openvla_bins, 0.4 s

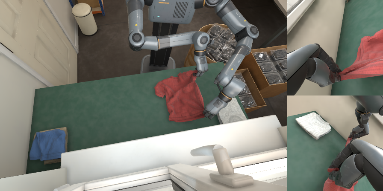R 350 -146 942, -3 38 93, 28 89 -36, 0, tips 15 32 122, 23 46 123, 6 47 125, -13 49 121. L 372 105 870, 2 53 85, 75 -57 34, 0, tips 15 -38 124, 24 -51 125, 6 -48 125, -13 -48 121. Base. Camera 974, 1 -38 -93

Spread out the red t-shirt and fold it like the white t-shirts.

150 135 149 129 125 124 0 128 128 128 128 128 128 128 128 128 128 128 128 146 134 145 133 130 130 0 128 128 128 128 128 128 128 128 128 128 128 128 128 128 128
